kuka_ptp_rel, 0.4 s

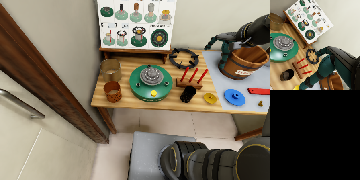R joints -3 -17 -24 103 16 62 -40, 403 -90 1044, 1 0 -100, 97 25 0, 81, tips 13 -18 99, 18 88 105, 3 91 104. Torso joints 404. Base. Head 6 56. Camera 9 166 1363, 55 6 -83, 10 -99 0

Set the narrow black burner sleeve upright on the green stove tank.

PTP_REL {A1 -4.65, A2 6.93, A3 -10.61, A4 9.78, A5 13.56, A6 -3.52, A7 -30.48}
GRIP(78.1)
SET_thumb({thumb_x 0.1, thumb_y 10.1, thumb_z 4.2})
SET_index({index_x -0.1, index_y -0.3, index_z -0.2})
SET_middle({middle_x 0.1, middle_y -4.3, middle_z 0.0})
